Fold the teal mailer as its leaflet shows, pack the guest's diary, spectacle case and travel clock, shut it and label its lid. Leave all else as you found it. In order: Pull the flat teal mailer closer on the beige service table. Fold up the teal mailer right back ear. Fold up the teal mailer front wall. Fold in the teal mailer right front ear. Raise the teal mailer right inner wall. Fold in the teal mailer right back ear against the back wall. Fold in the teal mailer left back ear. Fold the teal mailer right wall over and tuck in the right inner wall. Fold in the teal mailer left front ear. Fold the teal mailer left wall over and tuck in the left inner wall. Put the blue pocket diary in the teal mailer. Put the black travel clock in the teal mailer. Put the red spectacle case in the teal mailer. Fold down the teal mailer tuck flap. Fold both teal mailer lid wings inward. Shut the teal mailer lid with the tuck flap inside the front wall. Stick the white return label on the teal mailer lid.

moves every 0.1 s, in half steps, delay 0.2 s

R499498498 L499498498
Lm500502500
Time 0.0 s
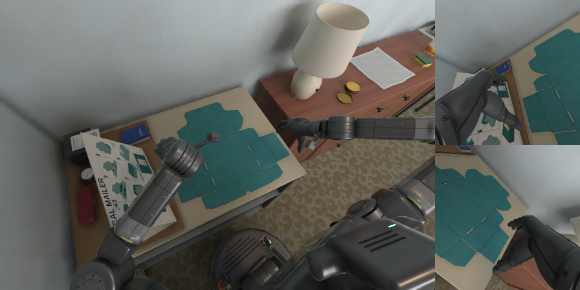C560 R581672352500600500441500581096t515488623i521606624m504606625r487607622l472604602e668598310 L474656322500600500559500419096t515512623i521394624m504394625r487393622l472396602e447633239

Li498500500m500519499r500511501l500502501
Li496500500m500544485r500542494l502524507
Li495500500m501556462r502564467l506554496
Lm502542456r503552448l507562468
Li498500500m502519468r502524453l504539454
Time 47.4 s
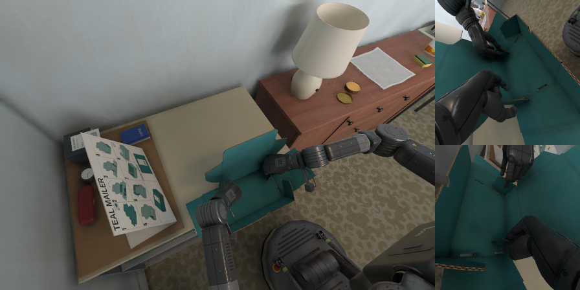C560 R564699327499599514400499504000t516538623i517550625m506545563r490543556l478542551e664654342 L517696302480593531416500445028t515483624i515424625m506457574r490460566l479461559e523648202

hold
hold
hold
hold
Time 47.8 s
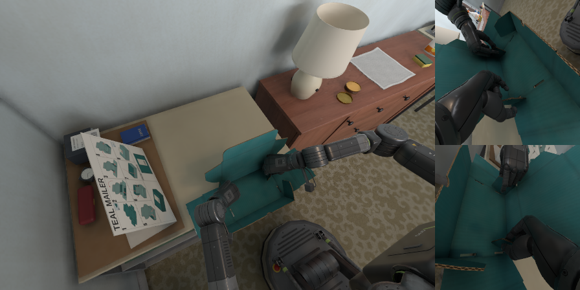C560 R564699327499599514400499504000t516538623i517550625m506545563r490543556l478542551e664654342 L517699303480593532415500448028t515483624i515424625m506457574r490460566l479461559e523650204

L500498500
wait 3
L504496505497492497500t500495500i500504500
L507496508493486492500
Rt509524490i505474486 L510498509491484493500i500504500
L510498509491484493500t500496500i500504500
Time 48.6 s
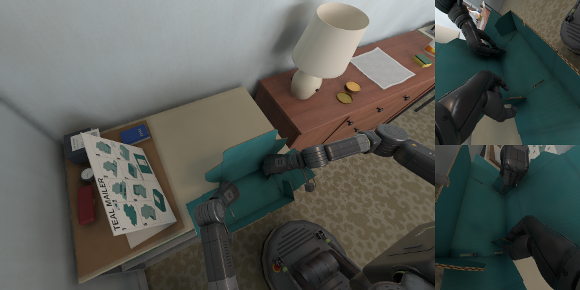C560 R564699327499599514400499504000t516538623i517550625m506545563r490543556l478542551e664654342 L517699303480593531416500446027t515482624i515424625m506457574r490460566l479461559e523651204

L510498509493484492500i500504500
L507496508493482492500t500497500i500504500
L507496508491482493500t500496500i500504500
L509498507491484493500i500504500
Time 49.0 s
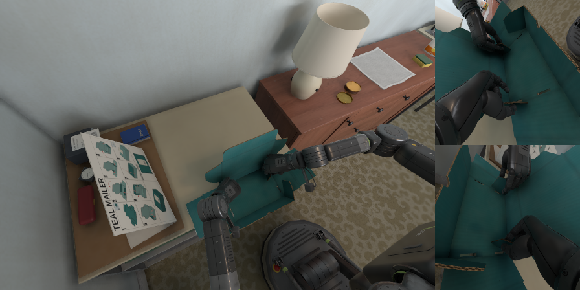C560 R564699327499599514400499504000t516537624i517549625m506545563r490543556l478542551e664654342 L519699305483596522423501436019t515477624i516430625m506457574r490460566l479461559e523652206

L510498509493484492500t500496500i500504500
L510498509493484492500t500496500i500504500
L507498508491484493500t500496500i500504500
L507498508491484493500t500496500i500504500
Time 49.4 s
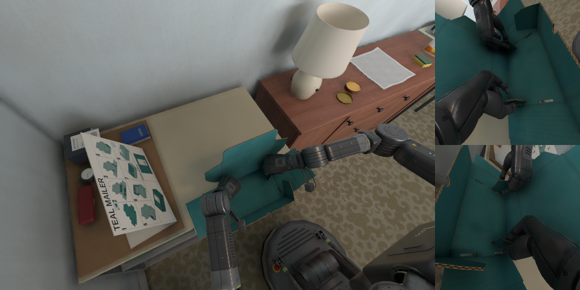C560 R564699327499599514400499504000t516537624i517549625m506545563r490543556l478542551e664654342 L520699306486598514433501426013t515473624i516434625m506457574r490460566l479461559e522652209

Lt500496500i500505500
Lt500496500i500505500
L502498499500500500500t500495500i500505500
Lt500495500i500505500
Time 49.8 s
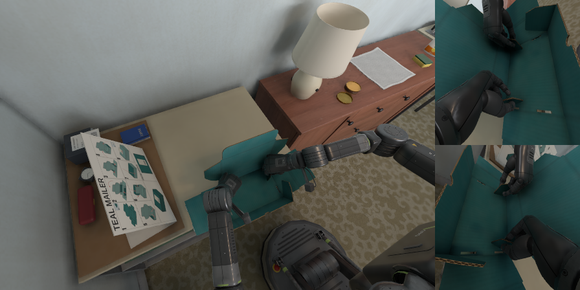C560 R564699327499599513400499504000t516537624i517549625m506545563r490543556l478542551e664654342 L522699307490599507440500420007t515469624i516439625m506457574r490460566l479461559e522653211

Lt500495500i501505500
Lt500495500i501505500
Lt500495500i501505500
Lt500498500i500503500
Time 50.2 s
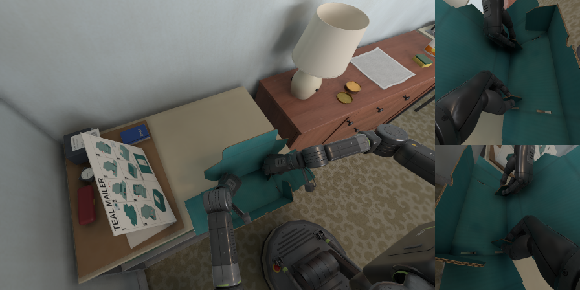C560 R564699327499599514400499504000t516537624i517549625m506545563r490543556l478542551e664654342 L522699307490599507441500420000t515464625i516445626m506457574r490460566l479461559e522653211

Lt501485494i502515493m500500499r500500499l500499499
Lt504470485i506529484m500500497r500500497l501500498
Lt506460476i509537474l501500497
Li508536476m500500497r500500497l501500497
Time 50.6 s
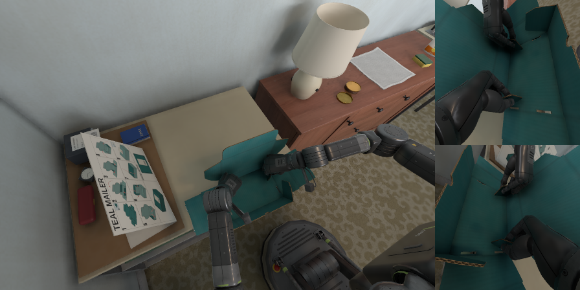C560 R564699327499599514400499504000t516537624i517549625m506545563r490543556l478542551e664654342 L522699307490599507440500420000t515462625i517448626m506457574r490460566l479461559e522653211

R502508499 Li508537475m500500497r500500497
R501502502 L502496499m500500497r500500497l500500498
R500498511497496497500 L503494503500496500500m500500497r500500497l500500498
R501500523497492499500 L508496510500492500500
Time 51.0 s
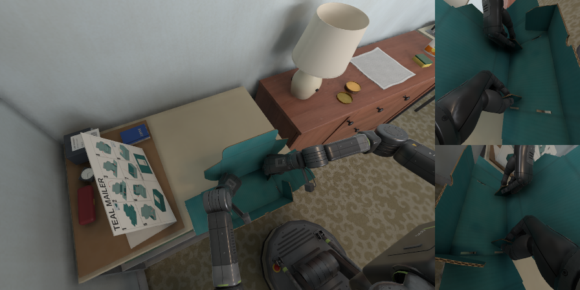C560 R564699327499599513400499504000t516537624i517549625m506545563r490543556l478542551e664654342 L522699307490599507440500420000t515460624i517449625m506457570r490460562l479461556e522653211

R501502534499488498500 L512498514500488500500t506462478i508537475m500500497r500499497l500499498
R501504540499488498500 L513500516500488500500
R501504540500488500500 L511500517500488500500m500500497l500499498
R502506542500488500500 L510500520500488500500m500499498r499499498
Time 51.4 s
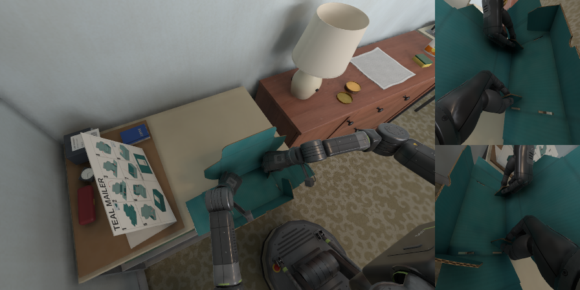C560 R563698330499599513400500498000t517537624i517549625m506545563r490543556l478542551e664653343 L522698309490599507445500416000t515460624i517449625m506457567r490460559l479460554e522653211

R500506543497486499500 L510500520500488500500
R500506543499486498500 L512502519498486501500
R501506534500490500500 L510502513498490501500m500499499r500499499l500499499
hold
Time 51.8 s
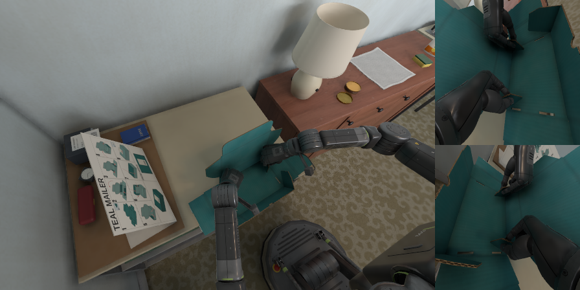C560 R562698338498599512401500488000t517537624i517548625m506545563r490543556l478542551e665652343 L524698313490599506453501412000t515460624i517449625m506456564r490459557l478459552e522655214

hold
hold
R510504504501494502500e508498503 L497502499501502502500
R517504506501486504500 L496504500500506500500
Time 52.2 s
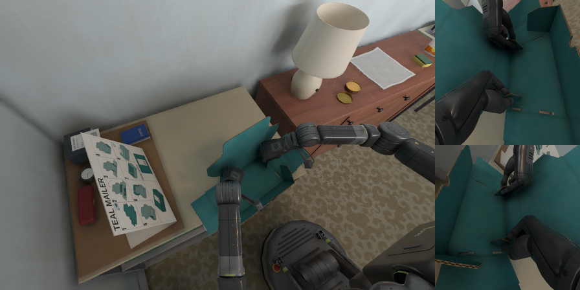C560 R562698342497599512401499484000t517537624i517549625m506545563r490543556l478542551e665652343 L525698315489599505457500409000t515460624i517449625m506455563r490458556l478459551e522655215

R520502507501482504500 L497508499
R519500505500480504500 L500514496
R519498505500480506500t507525489 L501516493
R517496506502482506500 L501520493
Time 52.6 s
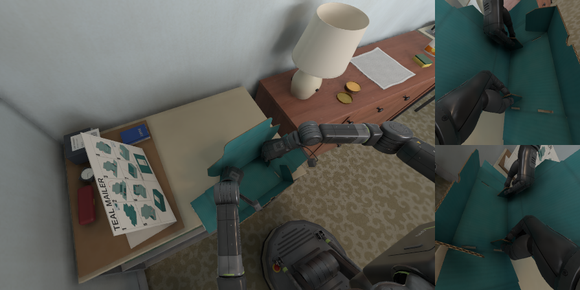C560 R564698343494599513403497475000t517537624i517549625m506545563r490543556l478542551e668652345 L525698315490599506455501411000t515460624i517449625m506455563r490458556l478458551e523655215

R517494504502482506500
R517492504501482504500
R512494504501488502500
hold
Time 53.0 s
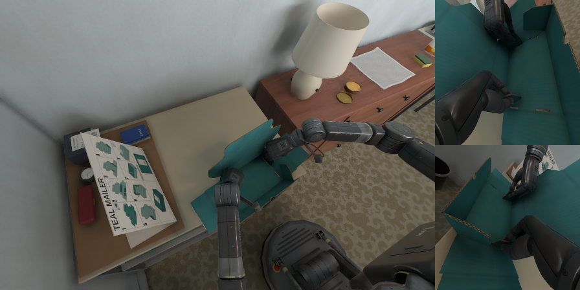C560 R568698344488598513408494462000t515537624i517549625m506545563r490543556l478542551e672654346 L525699314489599507455501411000t515460624i517449625m506455563r490458556l478458551e523655214

hold
R503498503t506518492i504480490
Rt502506498i501493497
Rt500499500i500501500
Rt500499500i500501500
Rt500498500i500501500
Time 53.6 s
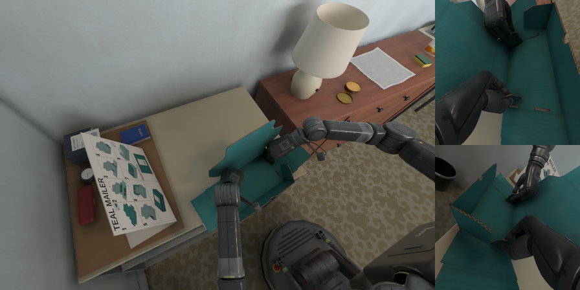C560 R569698344486598513410493456000t515538624i517550625m506545563r490543556l478542551e673655346 L525699314489599507455501411000t515460624i517449625m506455563r490458556l478458551e523655214

Rt500498500i500501499
Rt500494500i499506499m500500502r500499501l500499501
Rt500489501i499515499m500499505r500498504l500500503
Rt500485501i499521500m500499504r500499504l500499503
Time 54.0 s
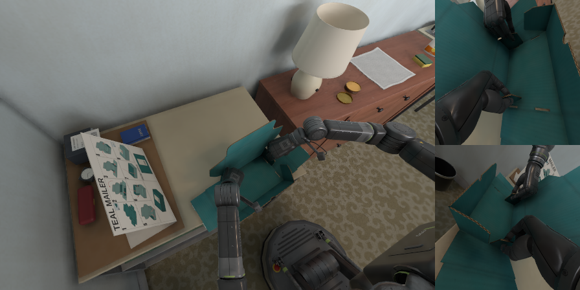C560 R569698344486598513410493457000t515536624i517553625m506545563r490543556l478542551e673655346 L525699314489599507455501411000t515460624i517449625m506455563r490458556l478458551e523655214

Rt500482500i499520500m500498505r500498504l501497504
Rt500481500i499518501m500498504r500499505l501498505
Rt500486500i500513501m500500506r500499505l500500503
Rt500493500r500501503l500501503
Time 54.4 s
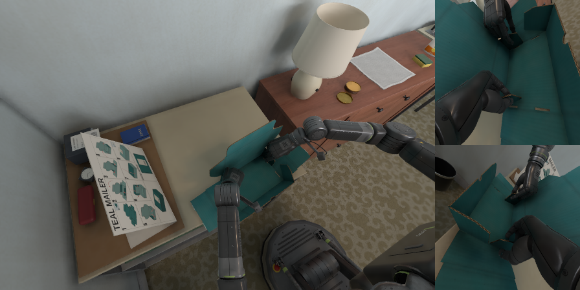C560 R569698344486598513410493457022t515521625i515573625m506543568r490541560l478540554e673655346 L525699314489599507455501411000t515460624i517449625m506455563r490458556l478458551e523655214

Ri500503500r500500502l501500502
Rl501500501
Rl501500501
hold
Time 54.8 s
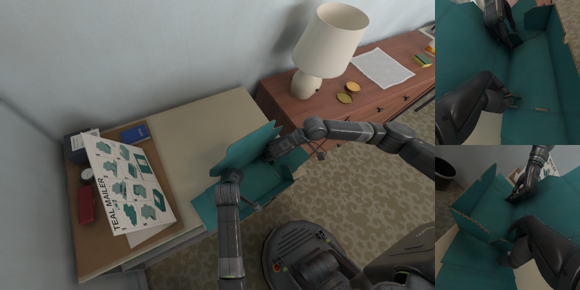C560 R569698344486598513410493457041t515508624i515586626m506543574r490540566l479539559e673655346 L525699314489599507455501411000t515460624i517449625m506455563r490458556l478458551e523655214

hold
R502494499500504500500
R501470491504522500500
R501444482508540503500
R510432477502546506500
R524430480494544507500
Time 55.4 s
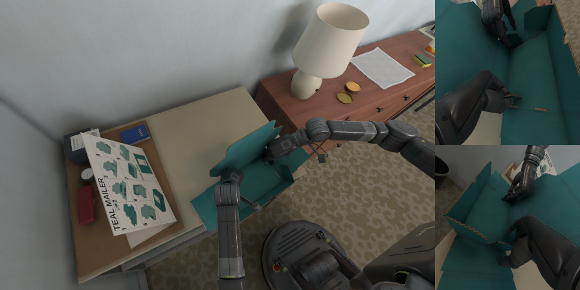C560 R569693343488598517406494467041t515508624i515586626m506543574r490540566l479539560e674653347 L525699314489599507455501411000t515460624i517449625m506455563r490458556l478458551e523655214

R548428485480538508500e549480519
R572434491467532513500e575492519
R588454499463532515500
R596478509464532512500
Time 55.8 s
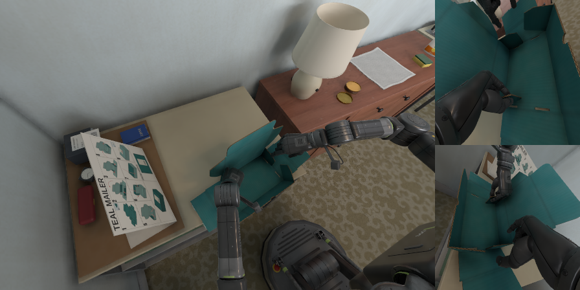C560 R576678338486598512401486498041t515508624i515586626m506543574r490540566l479539560e680647350 L525699314489599507455501411000t515460624i517449625m506455563r490458556l478458551e523655214

R603500515466534512500
R600510518468534511500
R563510511481522506500
R521504504
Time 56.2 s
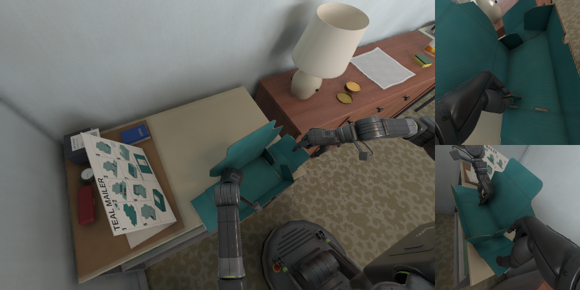C560 R597674339476597492406479527041t515508624i515586626m506543574r490540566l479539560e704651351 L525699314489599507455501411000t515460624i517449625m506455563r490458556l478458551e523655214

Lt508462478r500499500
hold
hold
hold
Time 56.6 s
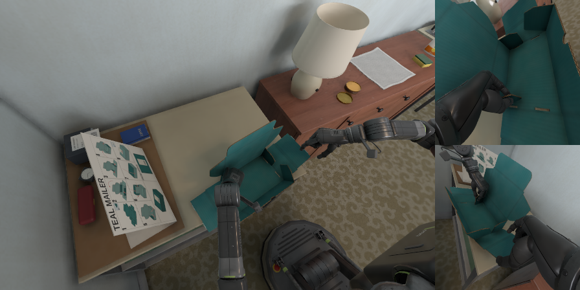C560 R602675340474596488408479534041t515508624i515586626m506543574r490540566l479539560e713654350 L525699314489599507455501411000t515460624i517449625m506455563r490457556l478458551e523655214

Ri500501500m500500501
Rt500495501i502506501m499501512
Rt500488500i505513500m498514534
Rt500483499i506516499m499537547
Rt500485498i506512499m501558538
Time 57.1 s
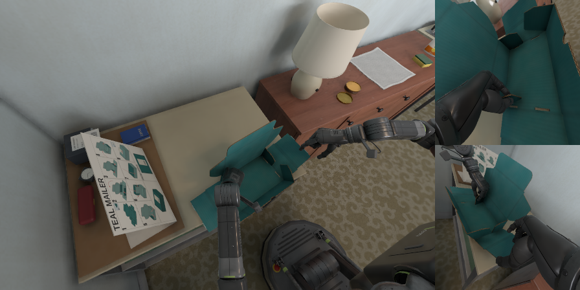C560 R602675340474596488408479534046t515505625i516590626m506543581r490540566l479539560e713654350 L525699314489599507455501411000t515460624i517449625m506455563r490457556l478458551e523655214

Ri504508498m502545517
R500498500i503503499m502528502
Rm500512499
Li508536475
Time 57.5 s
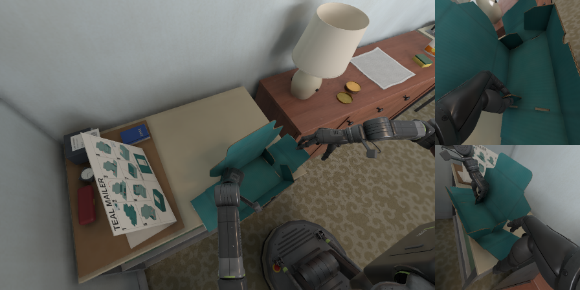C560 R602675340474596488408479534096t515488623i523603625m506598626r490540566l479539560e713654350 L525699314489599507455501411000t515460624i517449625m506455563r490457556l478458551e523655214

Rm500503500
hold
hold
R522508517489516504500
R544514534479530506500
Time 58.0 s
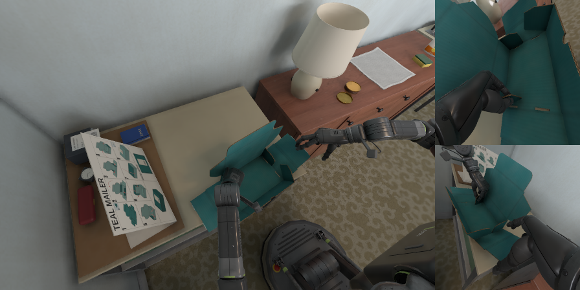C560 R602675340474596488408479534096t515488623i524603625m506606625r490540566l479539560e713654350 L525699314489599507455501411000t515460624i517449625m506455563r490457556l478458551e523655214

R555518540475536508500
R552520539477532507500e566508478
R549532536478524509500e565508474
R548548534477512512500e565510469
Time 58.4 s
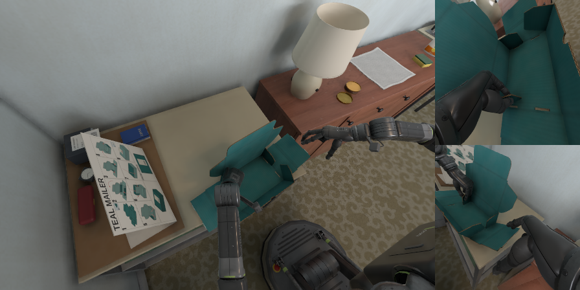C560 R611678346466592480419482555096t515488623i524603625m506606625r490540566l479539560e723656347 L525699314489599507455501411000t515460624i517449625m506455563r490457556l478458551e523655214

R544570528477494513500
R532580520483482516500
R490568496489486515500
R448542467496496510500
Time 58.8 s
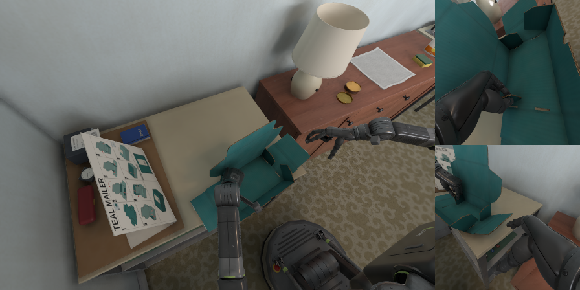C560 R621690352458584467422485561096t515488623i524603625m506606625r490540566l479539560e736658340 L525699314489599507455501411000t515460624i517449625m506455563r490457556l478458551e523656214

R431502452502506506500
R436472453504516505500
R438466454506524510500
R437476452503530514500
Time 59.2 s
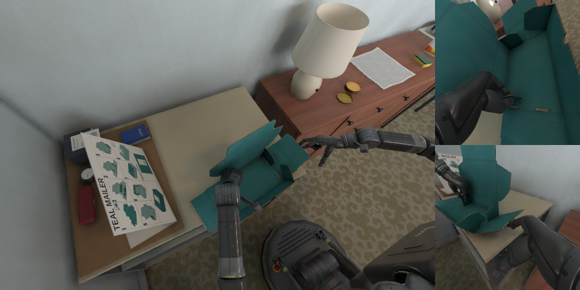C560 R611695345452580465423480560096t515488623i524603625m506606625r490540566l479539560e732666339 L525699314489599507455501411000t515460624i517449625m506455563r490457556l478458551e523656214

R437482452502534516500
R438486454500536517500i500503499
R441494455494538513500i500504499
R444502458491540510500
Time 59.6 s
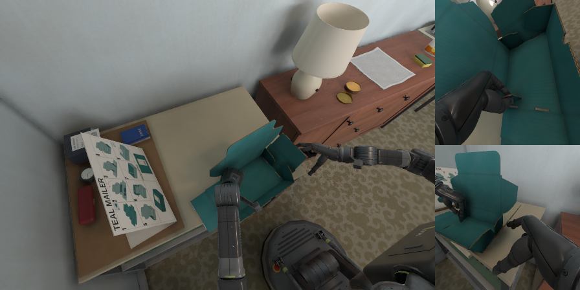C560 R597690335437575479441472575096t515488623i524603625m506606625r490540566l479539560e719682334 L525699314489599507455501411000t515460624i517449625m506455563r490457556l478458551e523656214

R449508464495536509500i501503499e416560426
R456510470501530508500e433542436
R473508481502518506500i501500500
hold
